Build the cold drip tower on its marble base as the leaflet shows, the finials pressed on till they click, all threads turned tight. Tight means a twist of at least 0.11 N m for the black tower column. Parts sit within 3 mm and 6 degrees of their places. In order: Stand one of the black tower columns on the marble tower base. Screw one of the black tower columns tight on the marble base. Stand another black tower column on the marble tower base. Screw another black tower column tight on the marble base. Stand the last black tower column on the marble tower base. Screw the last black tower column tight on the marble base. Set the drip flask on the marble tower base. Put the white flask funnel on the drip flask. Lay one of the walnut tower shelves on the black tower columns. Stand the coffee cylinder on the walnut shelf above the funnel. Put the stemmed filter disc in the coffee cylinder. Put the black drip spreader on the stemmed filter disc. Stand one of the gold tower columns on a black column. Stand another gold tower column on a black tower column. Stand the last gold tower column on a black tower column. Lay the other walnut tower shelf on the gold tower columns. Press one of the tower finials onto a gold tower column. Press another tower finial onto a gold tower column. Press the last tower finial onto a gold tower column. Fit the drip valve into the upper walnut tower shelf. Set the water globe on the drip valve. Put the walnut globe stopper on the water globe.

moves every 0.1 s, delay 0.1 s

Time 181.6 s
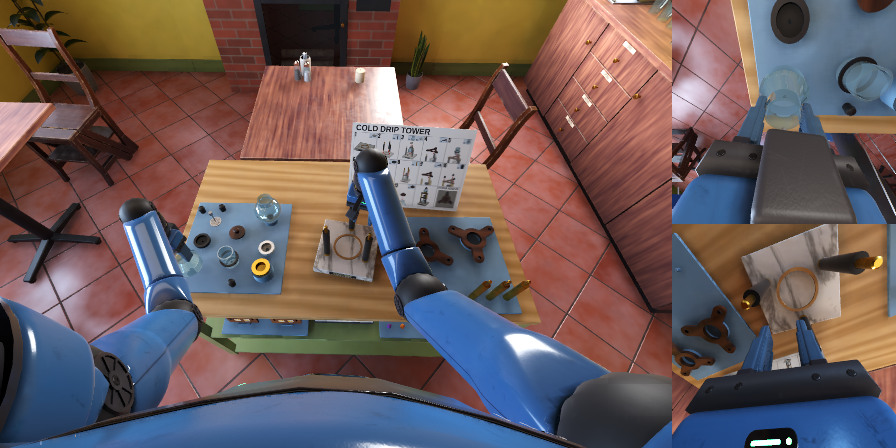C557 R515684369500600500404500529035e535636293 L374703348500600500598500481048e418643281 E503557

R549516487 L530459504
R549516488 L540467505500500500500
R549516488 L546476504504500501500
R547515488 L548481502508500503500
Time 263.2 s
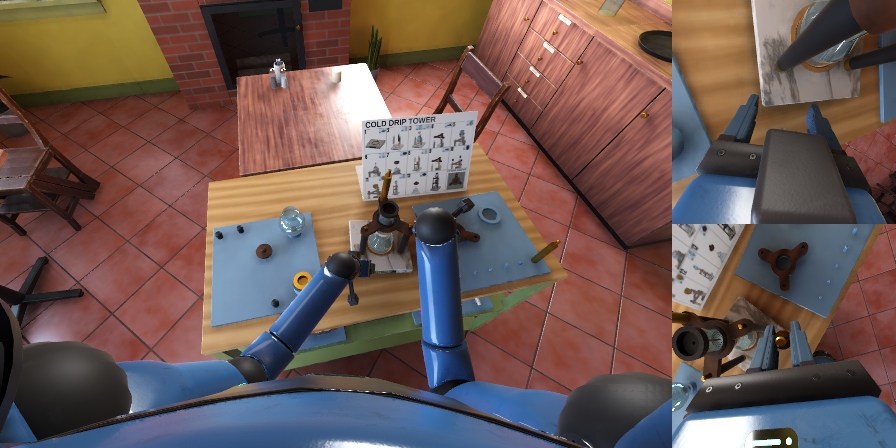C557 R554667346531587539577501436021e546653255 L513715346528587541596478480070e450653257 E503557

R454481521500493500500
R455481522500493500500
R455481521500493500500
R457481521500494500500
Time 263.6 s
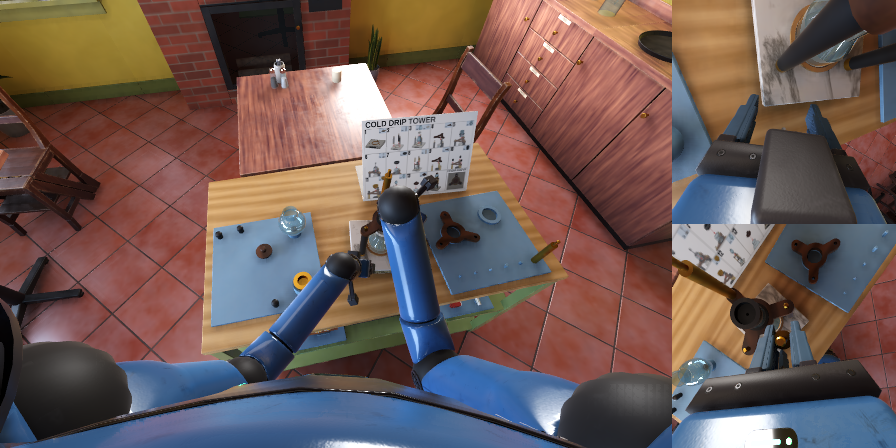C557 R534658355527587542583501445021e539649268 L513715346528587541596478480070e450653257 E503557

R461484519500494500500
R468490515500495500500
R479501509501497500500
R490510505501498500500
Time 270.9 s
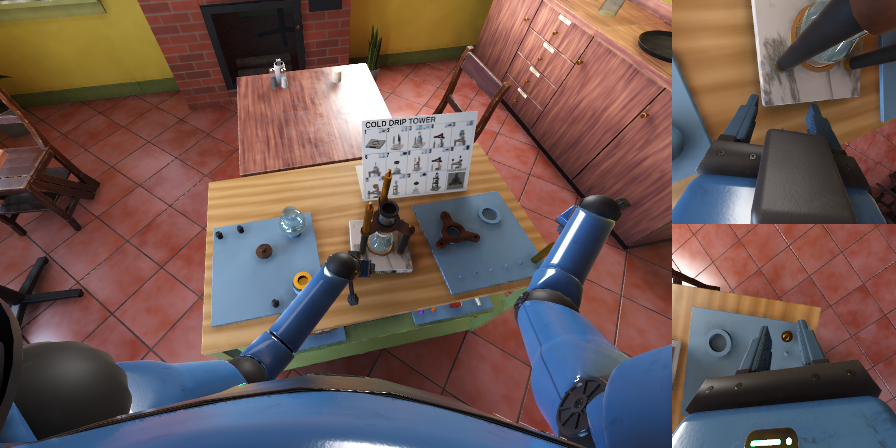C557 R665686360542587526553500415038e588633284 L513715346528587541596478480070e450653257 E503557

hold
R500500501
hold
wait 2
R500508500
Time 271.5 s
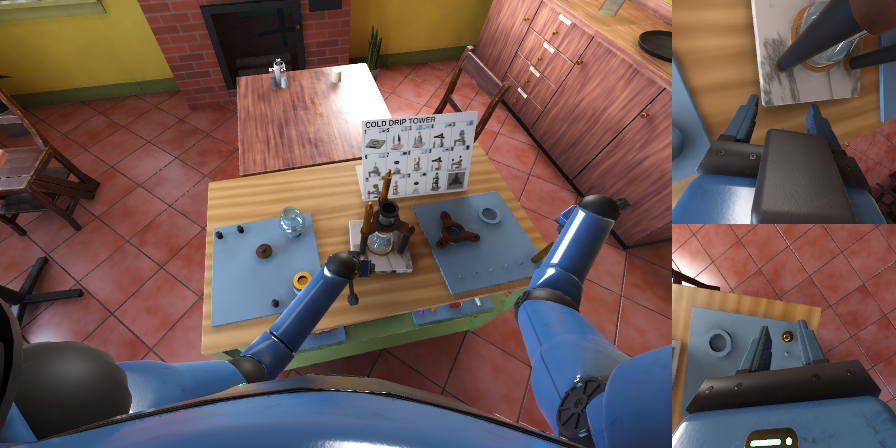C557 R665686360542587526553500415038e588632285 L513715346528587541596478480070e450653257 E503557

R500518500
R500525500
R500529500500501499500
R499529499
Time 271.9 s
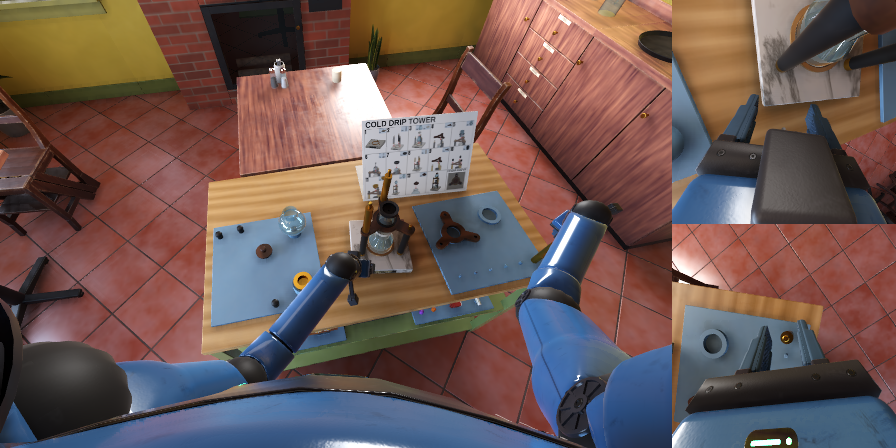C557 R665695360542587526552500415038e588631286 L513715346528587541596478480070e450653257 E503557

R499526499
R499520499
R500514500
R500507500
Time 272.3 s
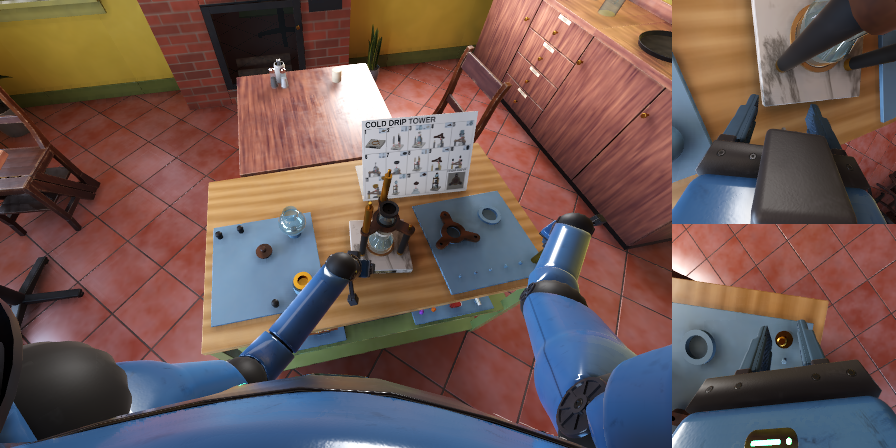C557 R665706360543587526552500414038e590628288 L513715346528587541596478480070e450653257 E503557

hold
hold
R499500499
hold
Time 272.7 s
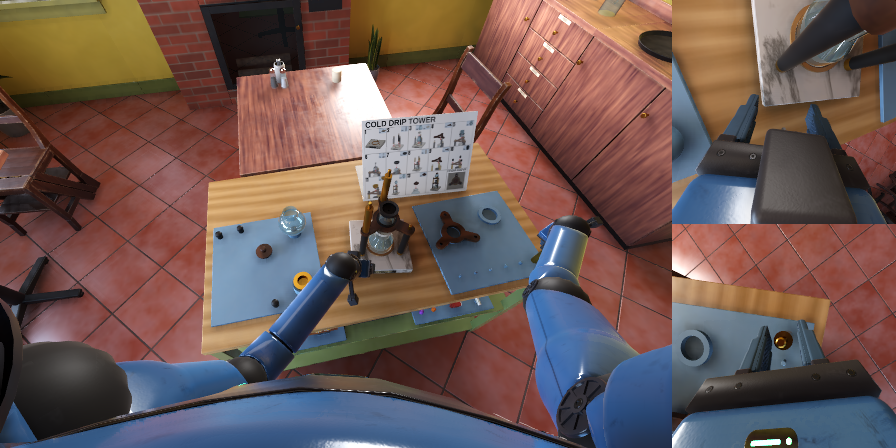C557 R665707360543587526552500414038e590628288 L513715346528587541596478480070e450653257 E503557

R500500500500500500462
hold
hold
hold
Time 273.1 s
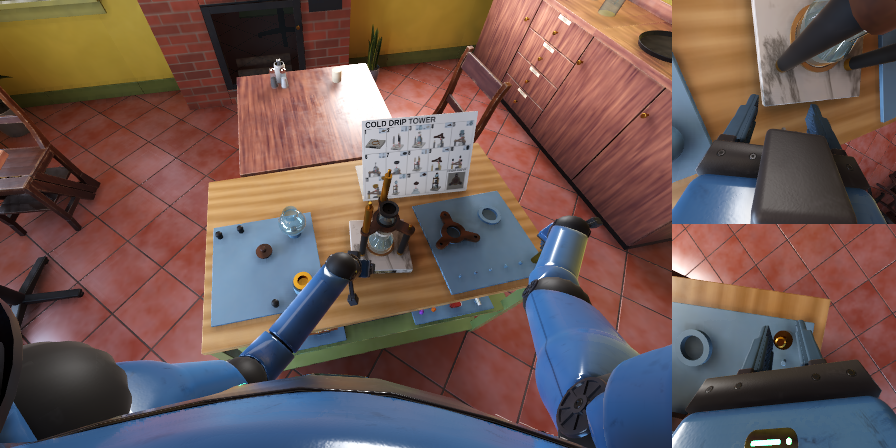C557 R665707360543587526552500414027e590628288 L513715346528587541596478480070e450653257 E503557

hold
hold
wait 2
R499486500
R496474500
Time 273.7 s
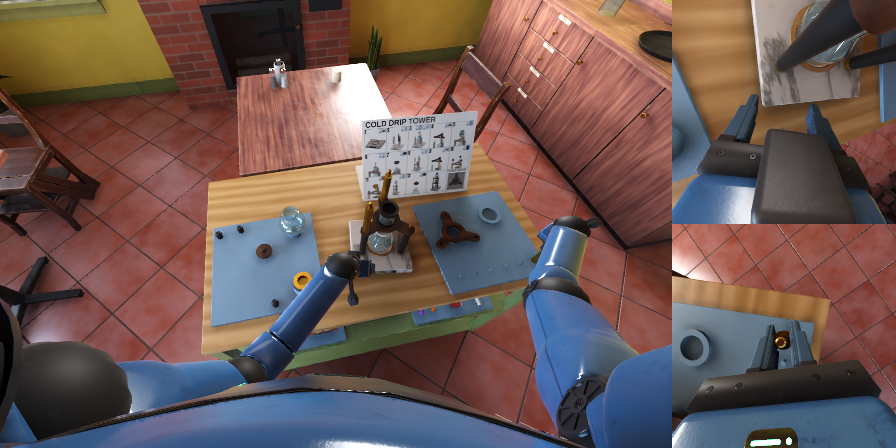C557 R665707360543587526552500414021e590628288 L513715346528587541596478480070e450653257 E503557

R485471500500498500500
R471474501500497500500
R460477502500497500500
R454479503500496500500
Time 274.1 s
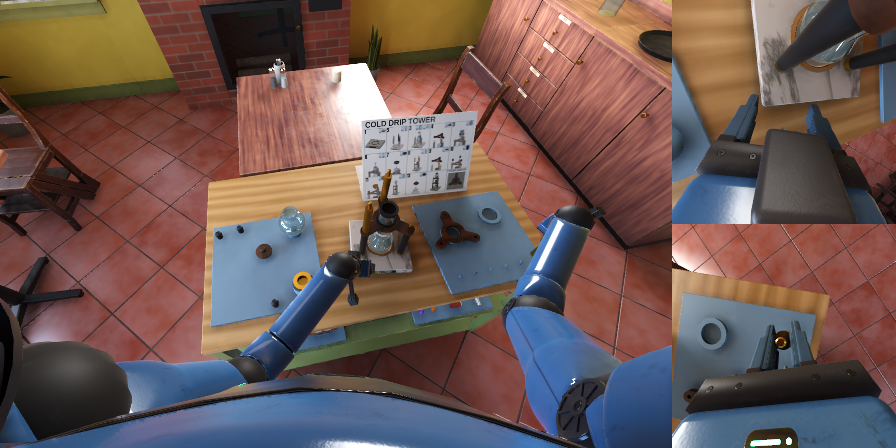C557 R653693360542587527555500416021e580638281 L513715346528587541596478480070e450653257 E503557

R451480503500496500500
R450481503500496500500
R451481503500495500500
R451480502500495500500
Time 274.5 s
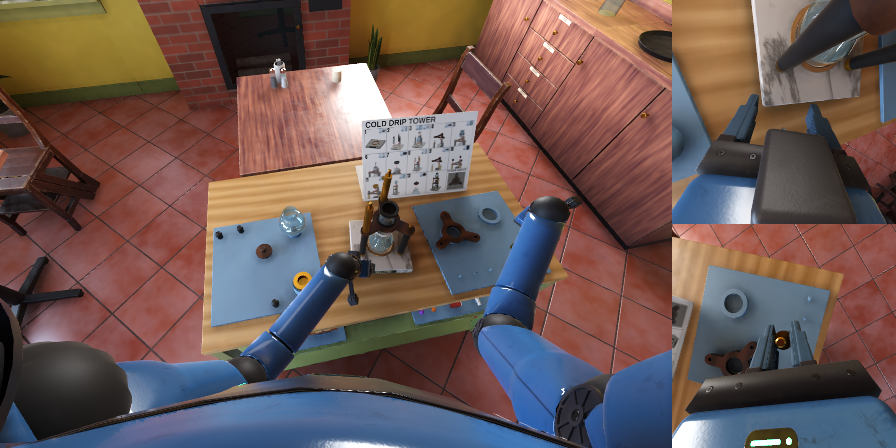C557 R631684361540586530561500420021e568645275 L513715346528587541596478480070e450653257 E503557

R451480502500496500500
R451480503500496500500
R451480503499495501500
R451480503499496501500
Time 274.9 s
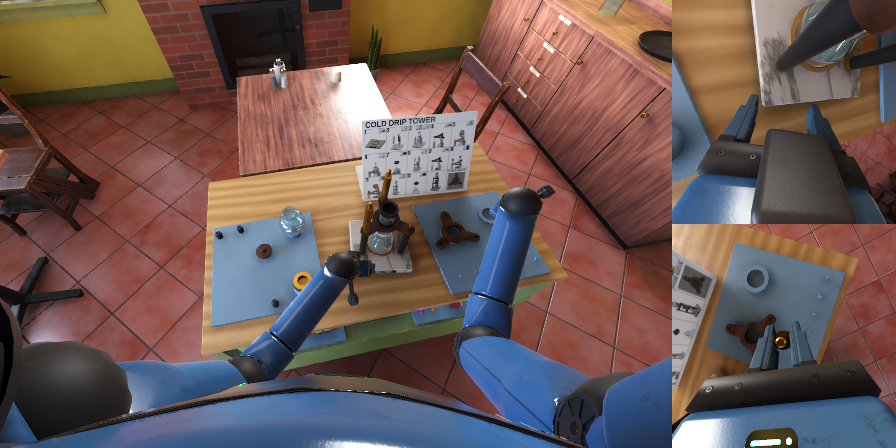C557 R610675362538587533566499425021e560648271 L513715346528587541596478480070e450653257 E503557

R451481503500496500500
R450481503500495500500
R450480503500495500500
R451480503500496500500
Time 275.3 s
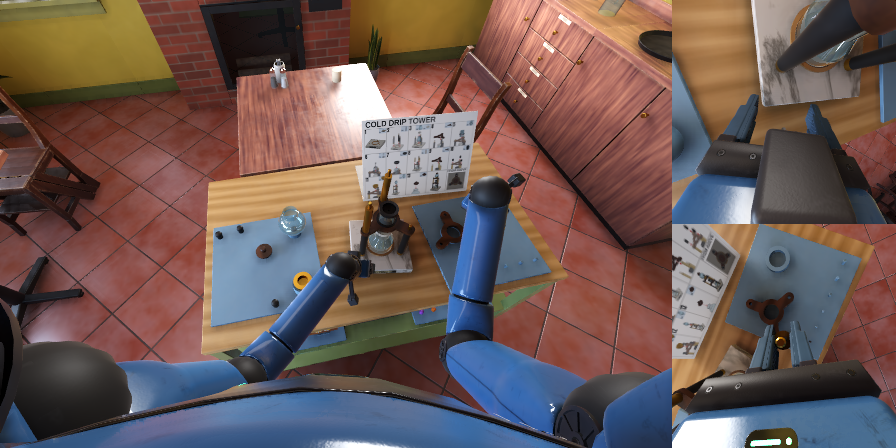C557 R591668362536587535570499429021e555649270 L513715346528587541596478480070e450653257 E503557

R451480503500496500500
R450480504500496501500
R450480504500496501500
R451480503500495500500
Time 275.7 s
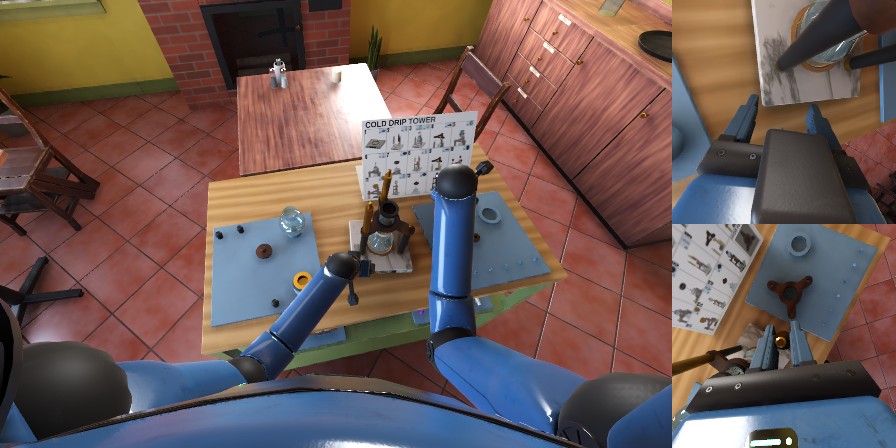C557 R566658364533587537575500434021e548648273 L513715346528587541596478480070e450653257 E503557

R457483503500496500500
R464489502500497501500
R476500501500498500500
R488510501500499500500
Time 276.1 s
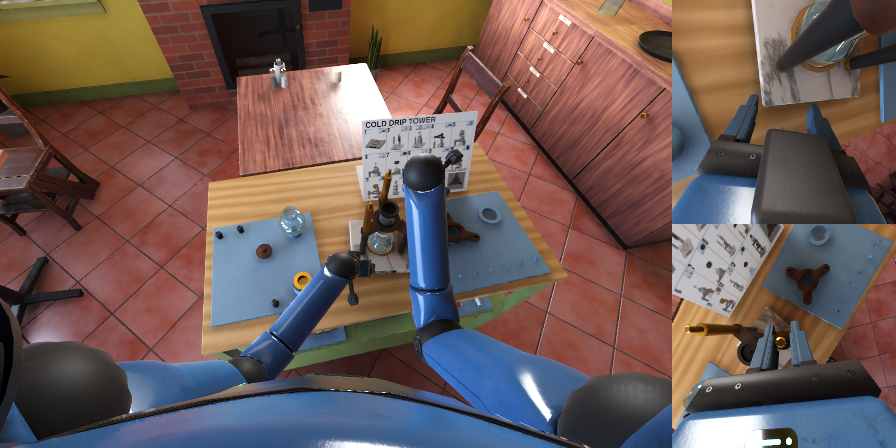C557 R550653364532586539578499438021e543647276 L513715346528587541596478480070e450653257 E503557

R496509500
hold
hold
hold
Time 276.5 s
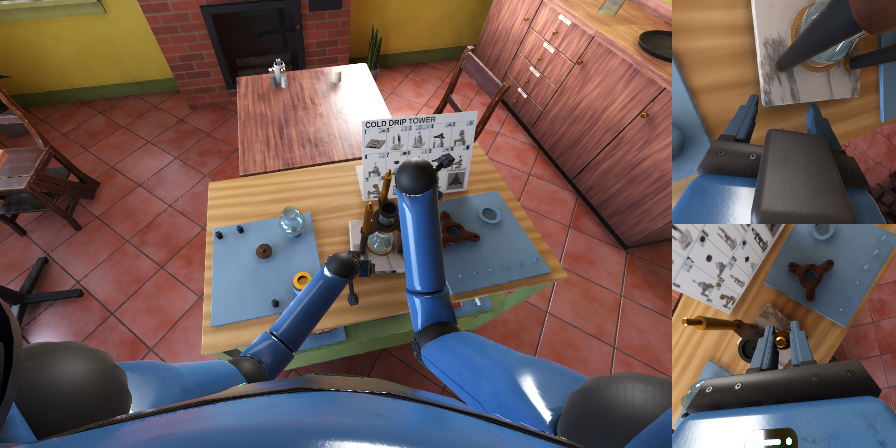C557 R549656364531587539578500438021e542647274 L513715346528587541596478480070e450653257 E503557

hold
hold
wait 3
R500500500
R500502500
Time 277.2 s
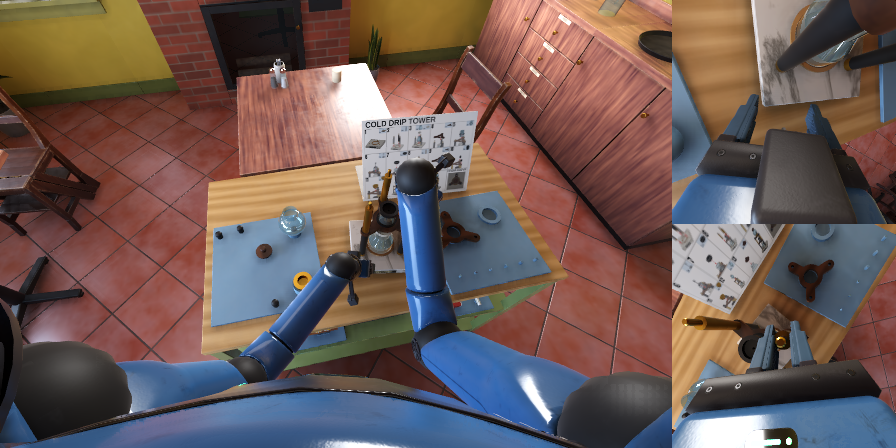C557 R549656364531587539578500438021e543647275 L513715346528587541596478480070e450653257 E503557

R500504499
R500505499
R500505500
R500505500
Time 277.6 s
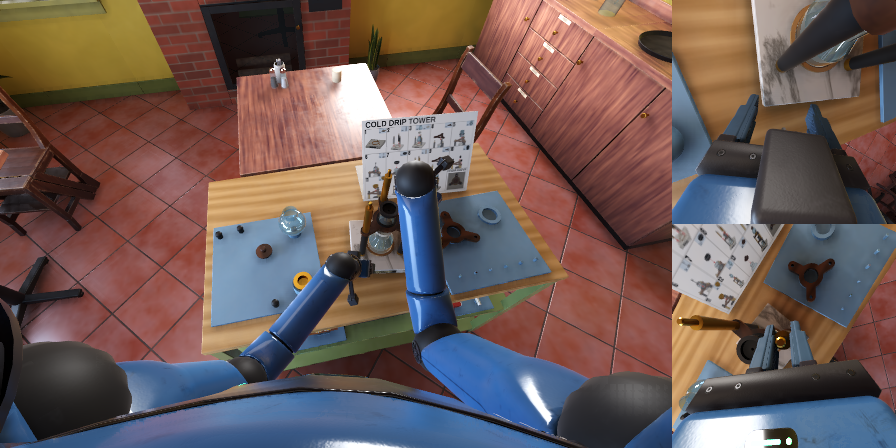C557 R549658364531587539578500438021e543648274 L513715346528587541596478480070e450653257 E503557

R500505499
R499504499
R499504500
R500505500
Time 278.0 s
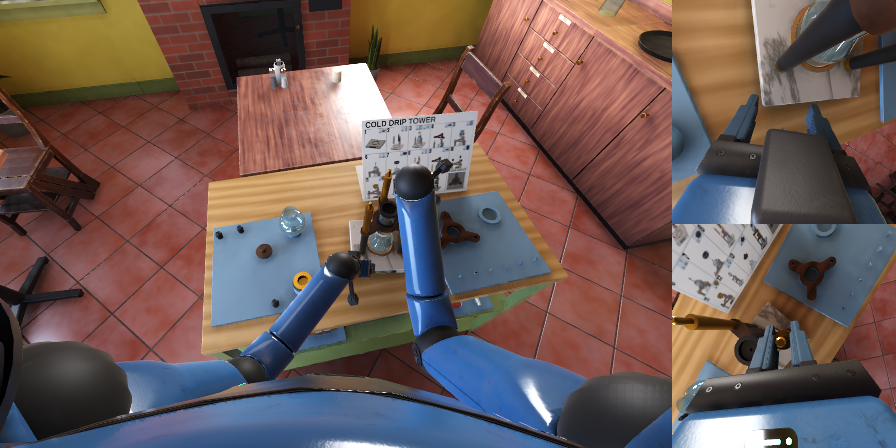C557 R549661364531587539578500438021e543648272 L513715346528587541596478480070e450653257 E503557

R501505500
R501504500
R500504499
R500505499
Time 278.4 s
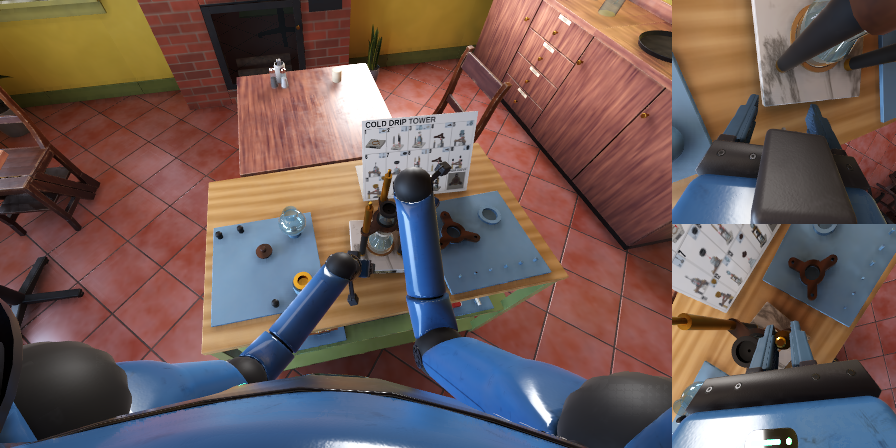C557 R549663364531587539578500438021e543648271 L513715346528587541596478480070e450653257 E503557

R500504499
hold
hold
R500500500500500500529
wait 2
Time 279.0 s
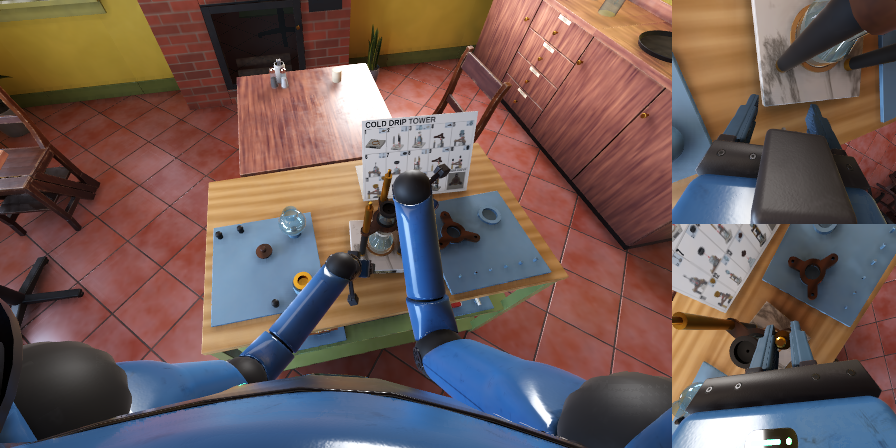C557 R549664364531587539578500438021e543649271 L513715346528587541596478480070e450653257 E503557

hold
hold
hold
R500492500
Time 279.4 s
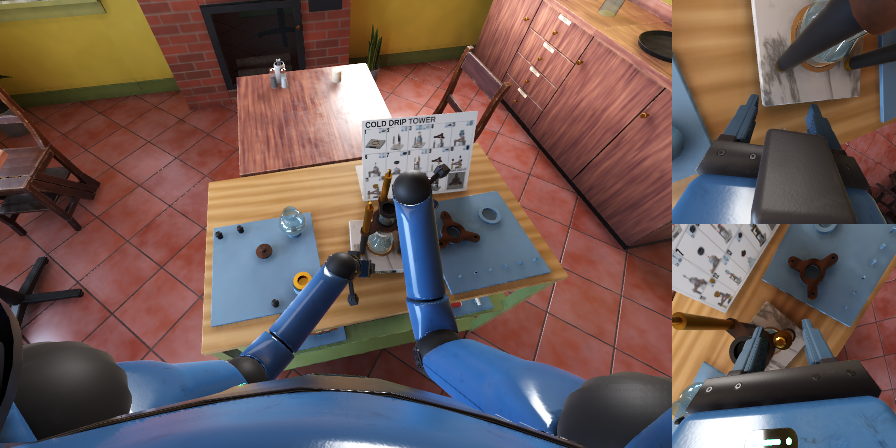C557 R549664364531587539578500438050e543649271 L513715346528587541596478480070e450653257 E503557

R500479500
R500468499
R500460500
R504464501
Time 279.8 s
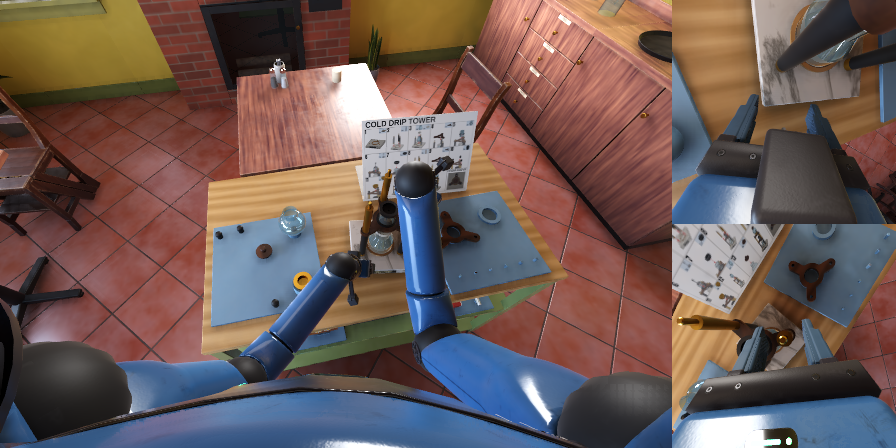C557 R549656364531586539578500438050e543647274 L513715346528587541596478480070e450653257 E503557

R510477502498501501500
R519496504497502503500
R529513507496503504500
R537523509495504505500
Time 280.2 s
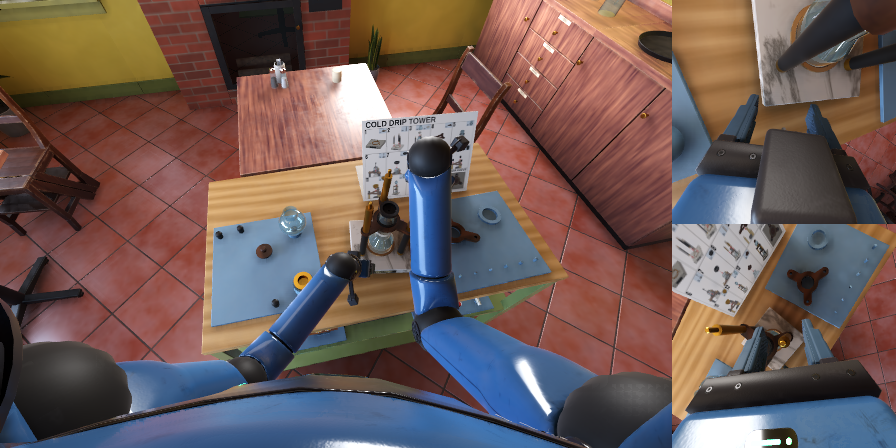C557 R556647366529589536577500436050e546644282 L513715346528587541596478480070e450653257 E503557

R541527510494504505500
R541530510494504505500
R539532510495504505500
R535536508495504505500
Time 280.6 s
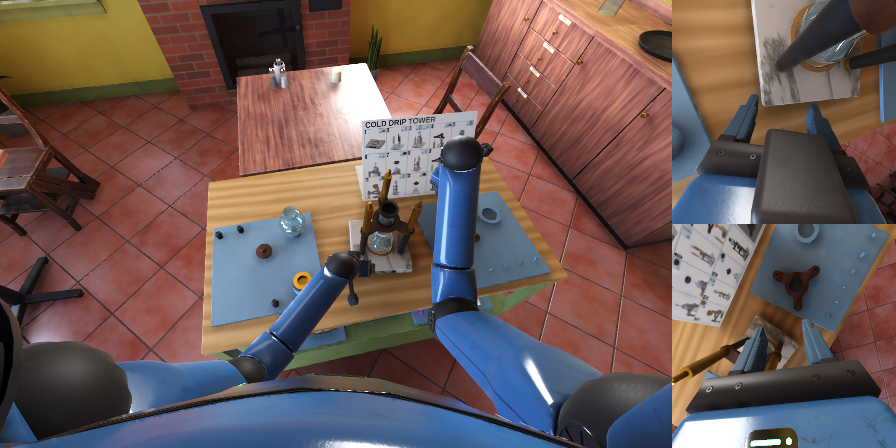C557 R573660370524594526573500432050e554642285 L513715346528587541596478480070e450653257 E503557

R531541507496504504500
R524546506497503503500
R517549504498502502500
R510551502
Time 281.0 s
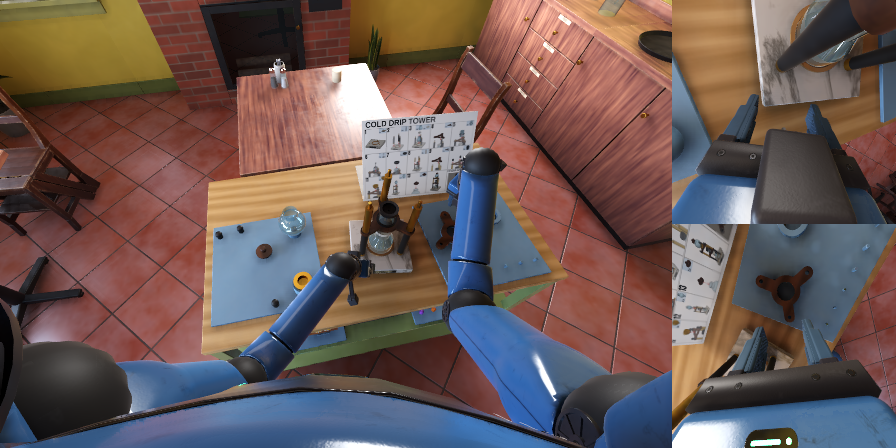C557 R586679374519596518569500428050e559641287 L513715346528587541596478480070e450653257 E503557

R504552501
R500552500501500500500
R499552500
R499547500
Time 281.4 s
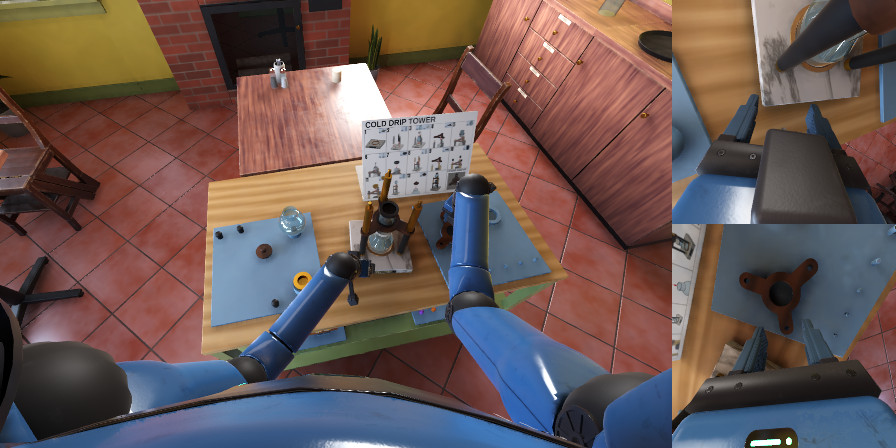C557 R588702374519597518569500427050e559641286 L513715346528587541596478480070e450653257 E503557

R499537500
R499523500
R499509500
hold
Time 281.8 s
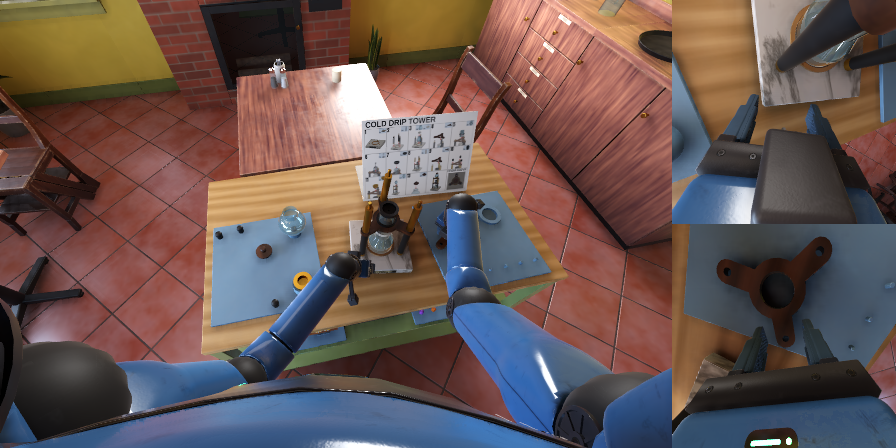C557 R588716374519597518569500427050e559640288 L513715346528587541596478480070e450653257 E503557

hold
hold
R499508500
R499516500499500500500
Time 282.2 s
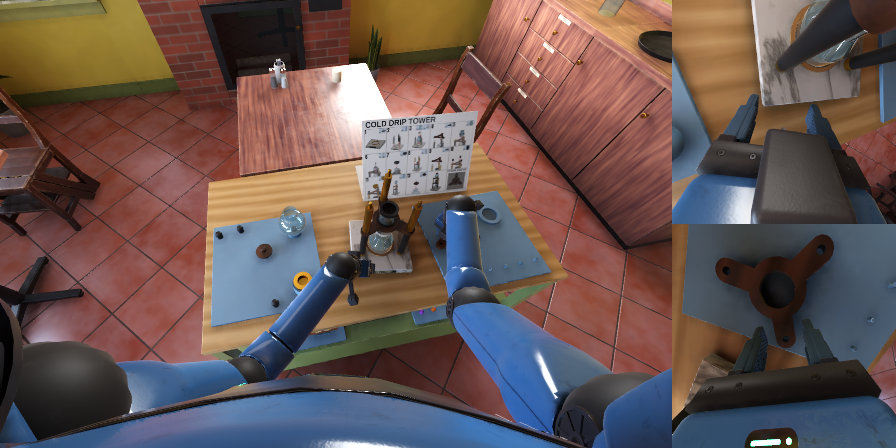C557 R588717374519596518569500427050e560640288 L513715346528587541596478480070e450653257 E503557

R500516500
R500512501
R500507500
hold
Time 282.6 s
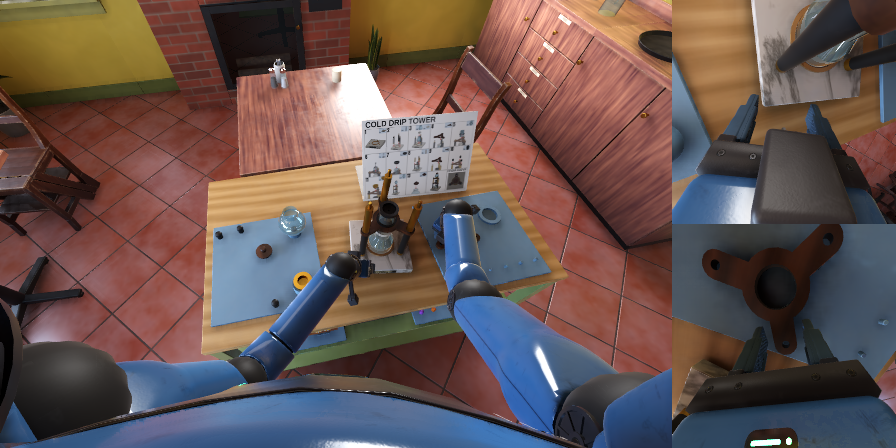C557 R587723374519597517569500427050e560638291 L513715346528587541596478480070e450653257 E503557

hold
R500499500500500500460
R500500500500500500460
R500500500500500500460
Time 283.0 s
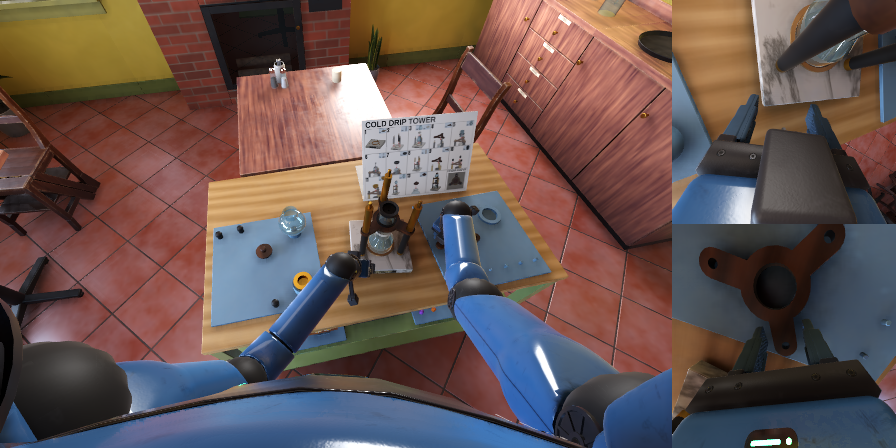C557 R588723374519597517569500427048e560637292 L513715346528587541596478480070e450653257 E503557

R500500500500500500460
hold
hold
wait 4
R500489500 L491493499502498499500
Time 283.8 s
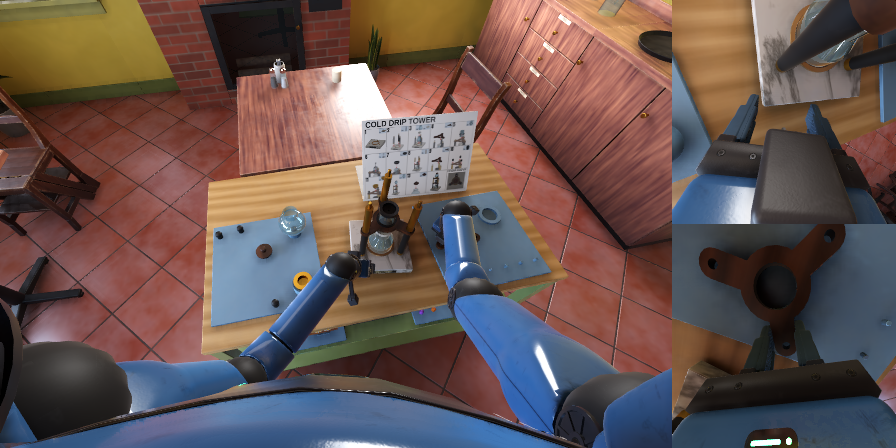C557 R588724374519597517569500427031e560637292 L513715346528587541596478480070e450653257 E503557

R500476500501500500500 L482486497505496497500
R500466500504500499500 L473481496507495496500
R500459501507500498500 L467476495508494495500
R500455502511500497500 L465474495509493494500
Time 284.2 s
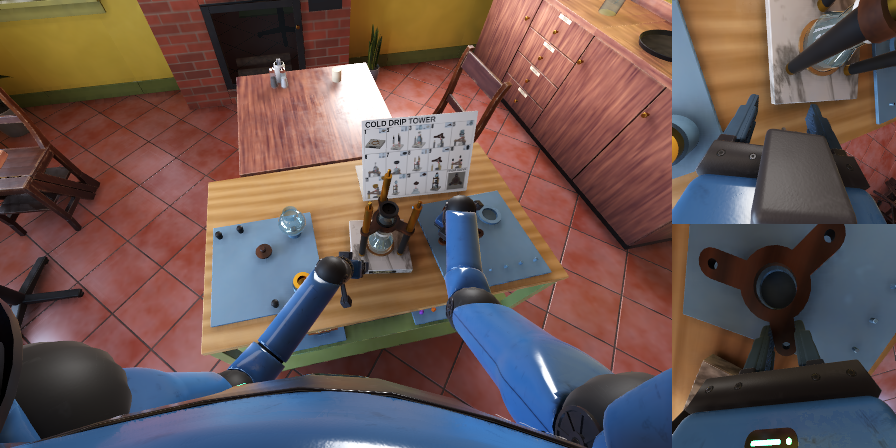C557 R588712374520596522569502427031e558642284 L504708344529582549596475484070e442654246 E503557

R500456503513500496500 L466474496509493495500
R501462503512501496500 L470477497508494496500
R501470503509501497500 L476483497506495496500
R501483502505500498500 L487491499504497498500
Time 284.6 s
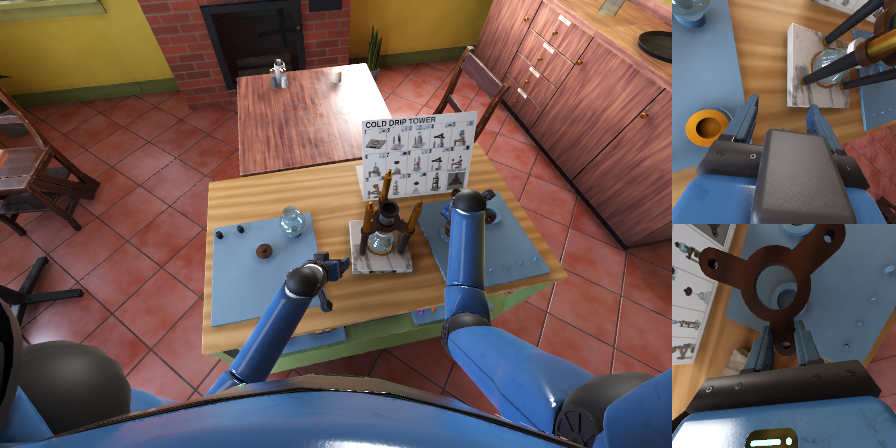C557 R588696376524590536569511428031e557646277 L491699343530574561595470490070e437654236 E503557

hold
R501500501501500500500
L500500500
B500501499
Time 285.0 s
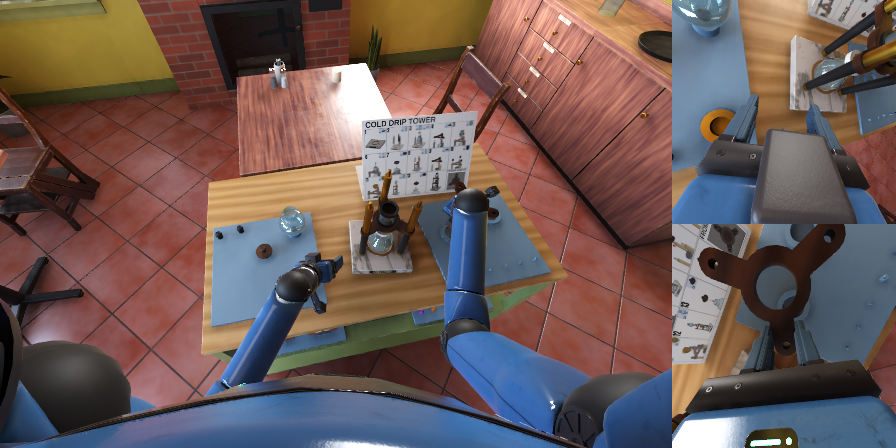C557 R588691376525588541569513429031e556647274 L488696342529571564595469491070e435653233 E503557

B497505493
B491512480
B485520467
B480527455
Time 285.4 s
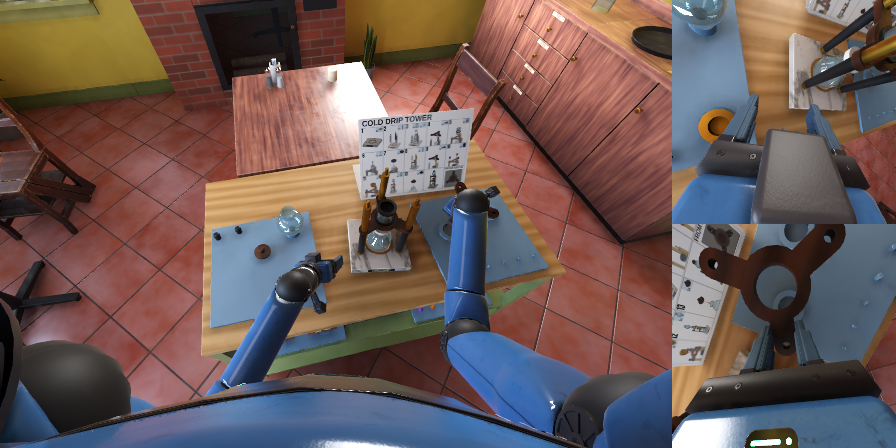C557 R588692375525588540569513429031e555647273 L487697342529571564595469491070e434653231 E503557

B477533446
B475537440
B474539437
B474538437
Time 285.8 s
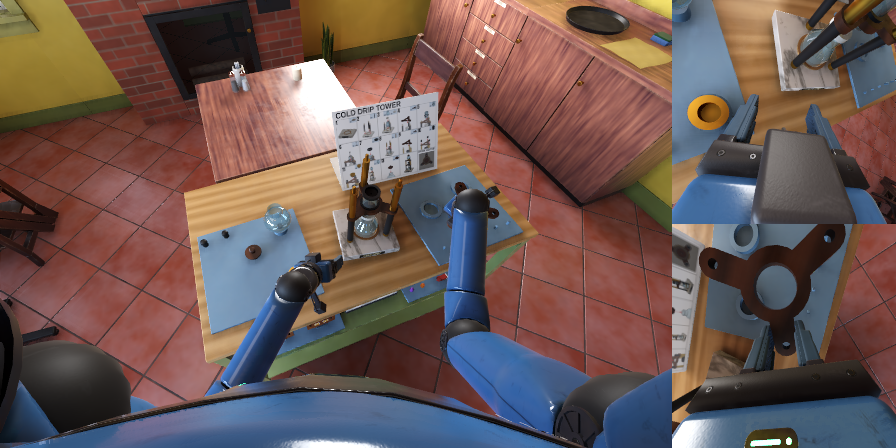C557 R588691376525588541569514429031e556647275 L487696342529571564595469491070e435653233 E503557

B476536441
B479531448
B483525458
B487518470
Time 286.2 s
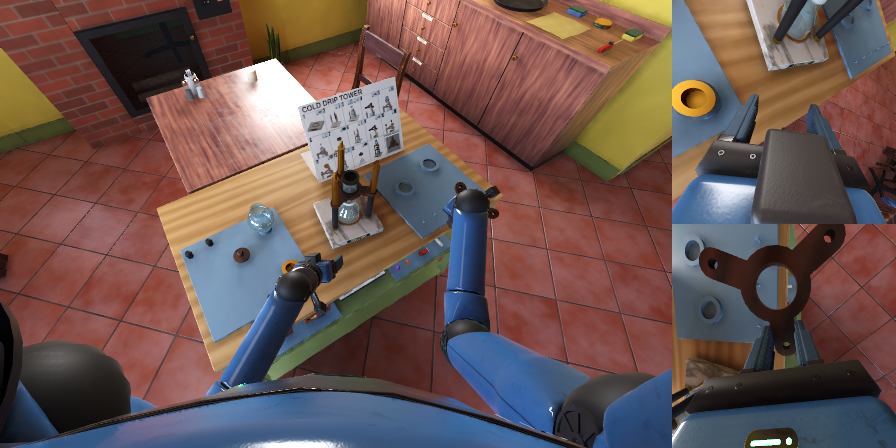C557 R588691376525588541569513429031e557647275 L488696342529571564595469491070e436653233 E503557

B493509484
hold
hold
hold
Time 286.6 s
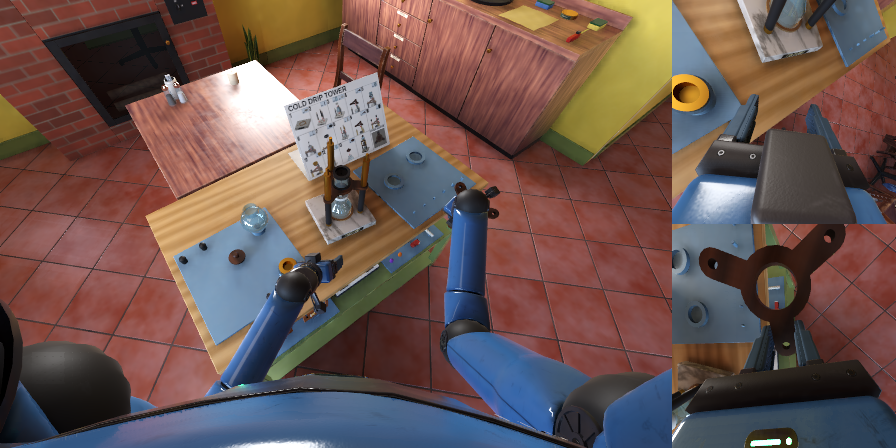C557 R588691376525588541569513429031e557647275 L488696342529571564595469491070e436653233 E503557

hold
hold
hold
hold
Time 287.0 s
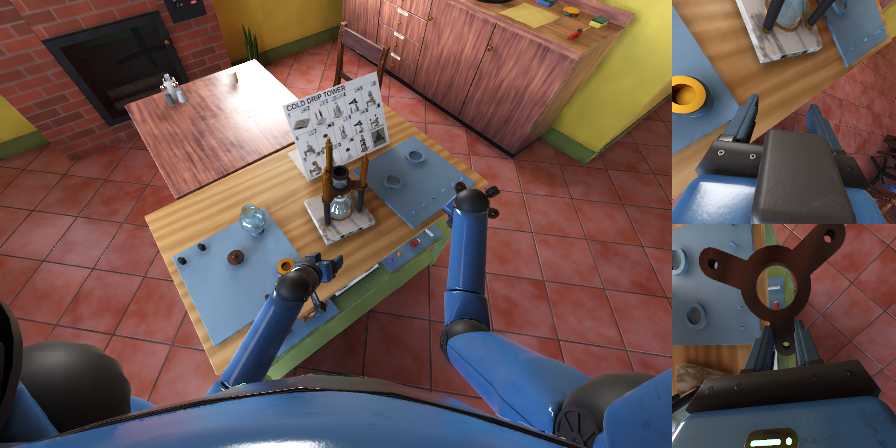C557 R588692376525588541569513429031e556647274 L487696342529571564595469491070e435653233 E503557

hold
hold
hold
R500487500
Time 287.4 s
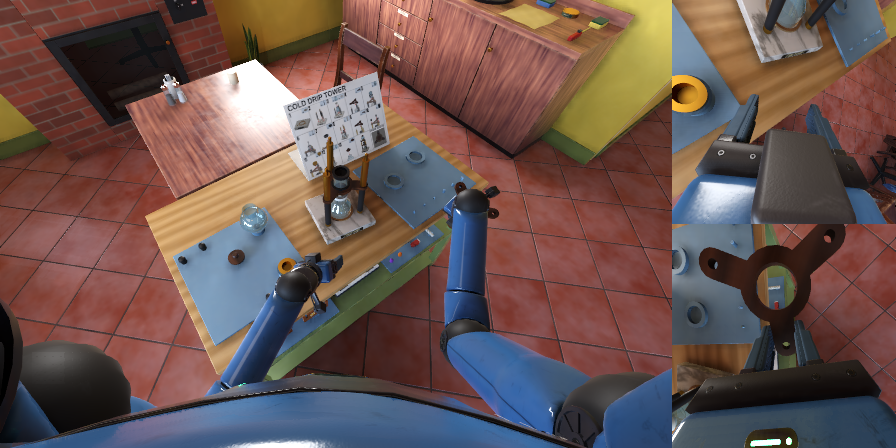C557 R588692376525588541569513429031e556647274 L487696342529571564595469491070e435653233 E503557

R498473500
R491464501
R483460503499499500500
R473463506497498500500
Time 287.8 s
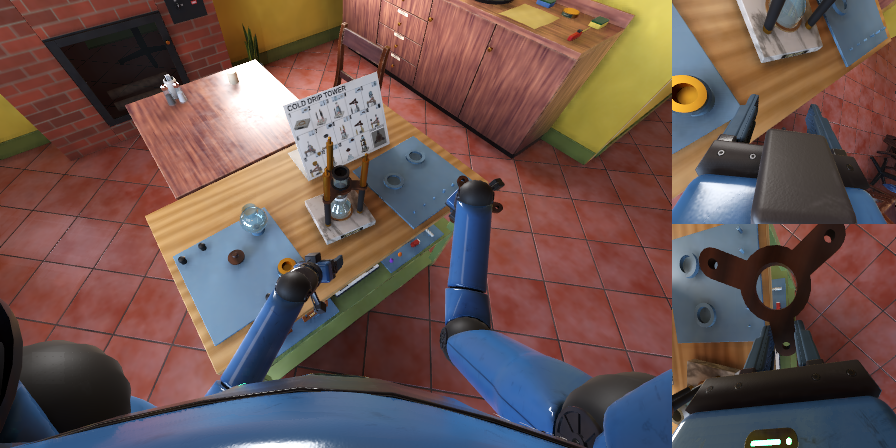C557 R585679377525588541569513429031e555646277 L487696342529571564595469491070e435653233 E503557

R464469507496497500500
R458475509497497501500
R455479509497497501500
R454481509496497501500
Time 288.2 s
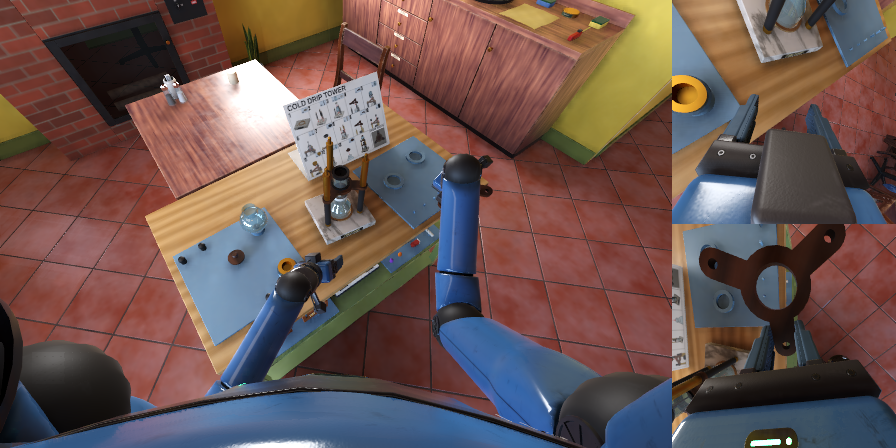C557 R569666380523590538572511431031e550643284 L487696342529571564595469491070e435653233 E503557

R454481509496497501500
R454481509497497501500
R454482509497497501500
R455481509497496500500
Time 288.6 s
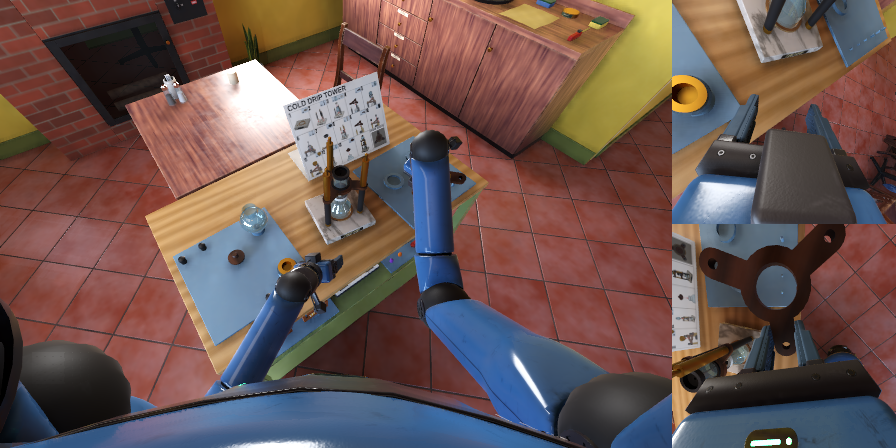C557 R551659383521592534574508434031e545639291 L487696342529571564595469491070e435653233 E503557

R455481509496496500500
R454481509496497501500
R454481508497497501500
R455481508497497501500
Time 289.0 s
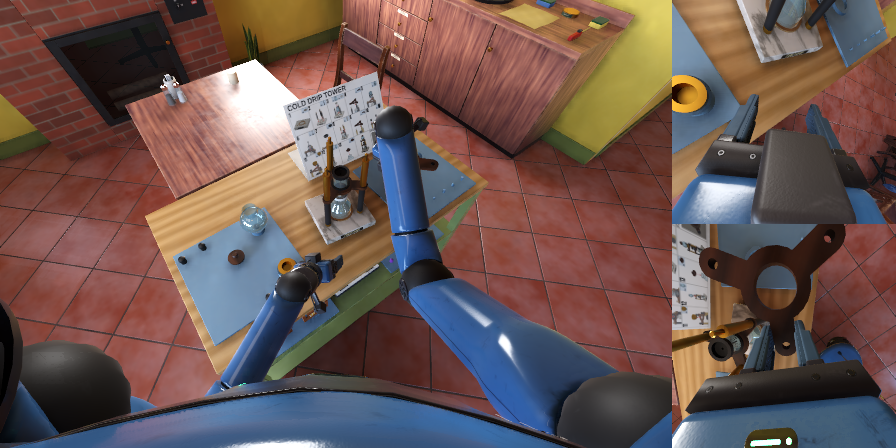C557 R528650387518594529578504438031e533628301 L487696342529571564595469491070e435653233 E503557

R455481509497497501500
R455481509497497501500
R455481508497497501500
R455483508497497501500
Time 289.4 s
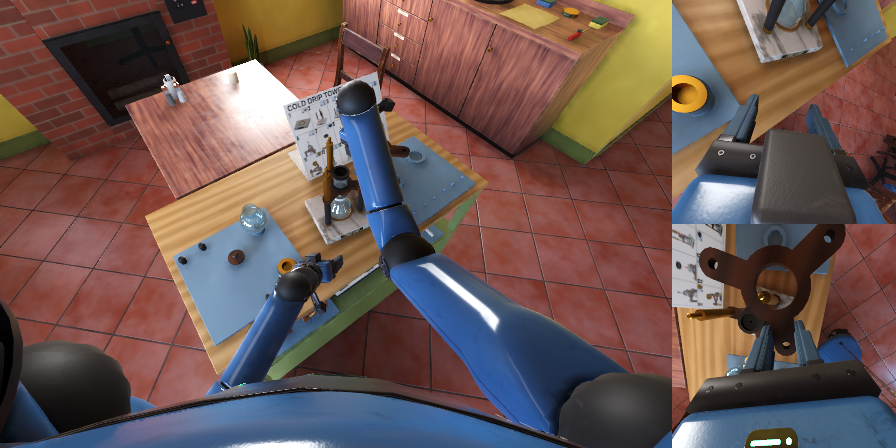C557 R510643391517595525580502441031e525620307 L487696342529571564595469491070e435653233 E503557

R457486508497496501500
R466497506498497501500
R476510505499498501500
R487518503
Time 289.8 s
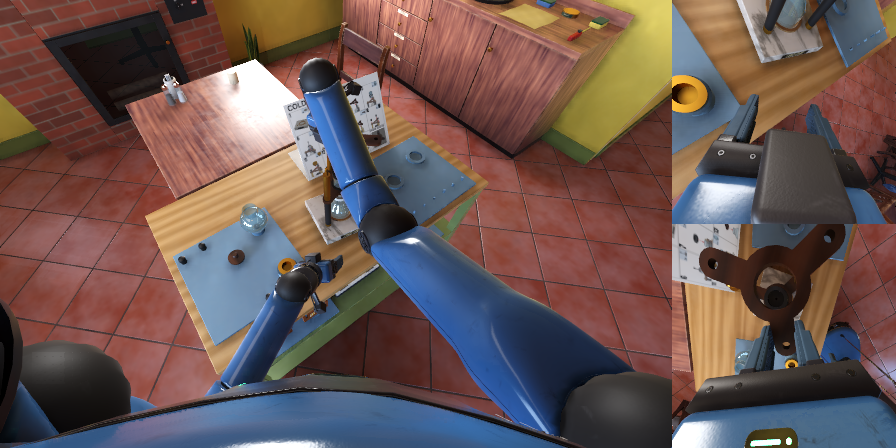C557 R491639394515597521583500445031e514606313 L488696342529571564595469491070e435653233 E503557

R496519501500500500500
R500512500
hold
hold
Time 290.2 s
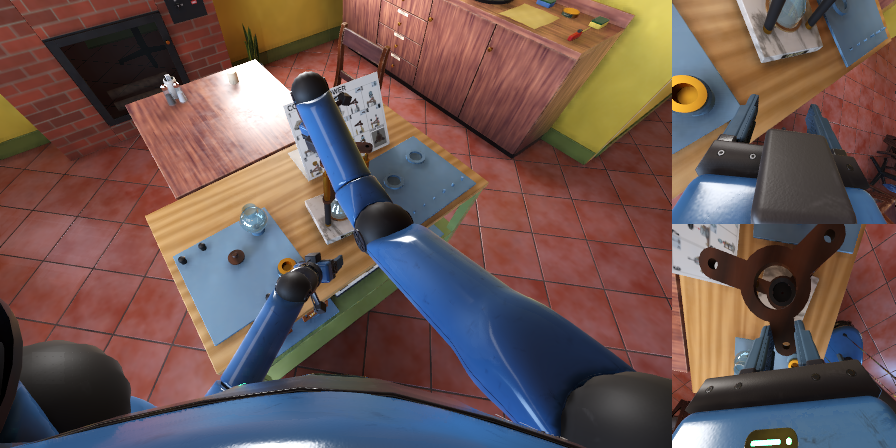C557 R488645395514597521583500445031e514606312 L487696342529571564595469491070e435653233 E503557

hold
R500501499
R501503499
R501504499
